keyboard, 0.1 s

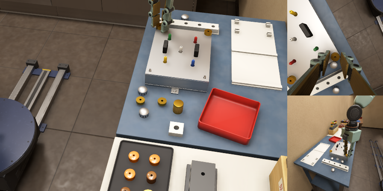R 67 702 984, 0 100 0, -68 0 73, 35. Camera 782, 1 74 67, 100 -1 0

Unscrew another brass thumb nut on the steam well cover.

> r1 e8
